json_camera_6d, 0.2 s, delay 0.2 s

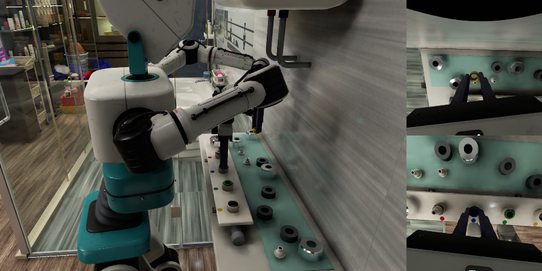R 74 101 1078, 1 91 42, -1 42 -91, 28. L 228 -33 1261, 1 91 41, 25 40 -88, 29. Base. Camera 614, -1 -91 -41
{"right": {"position": [0.074, 0.101, 1.078], "rotation": [1.000, -0.002, -0.014, -0.012, 0.418, -0.908], "gripper": 0.028}, "left": {"position": [0.228, -0.033, 1.261], "rotation": [0.969, -0.108, 0.221, 0.246, 0.396, -0.885], "gripper": 0.029}, "base": [0.000, 0.000, 0.000]}

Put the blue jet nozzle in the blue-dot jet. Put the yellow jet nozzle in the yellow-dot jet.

{"right": {"position": [0.074, 0.103, 1.080], "rotation": [1.000, -0.002, -0.015, -0.012, 0.418, -0.908], "gripper": 0.043}, "left": {"position": [0.228, -0.033, 1.261], "rotation": [0.969, -0.109, 0.221, 0.246, 0.396, -0.885], "gripper": 0.024}, "base": [0.000, 0.000, 0.000]}
